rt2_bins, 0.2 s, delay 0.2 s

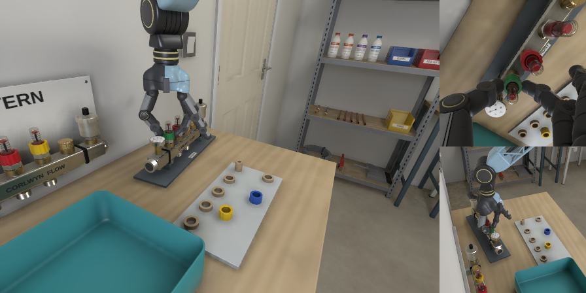R 835 -21 116, 0 0 -100, -69 -72 0, 25, tips 0 -25 176, 30 95 177, 0 23 177, -30 105 172. Camera 383 385 378, 50 -74 -45, -80 -59 7

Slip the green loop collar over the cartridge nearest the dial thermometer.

0 128 128 128 128 128 128 203 128 125 128 128 129 128 128 131 128 128 128 128
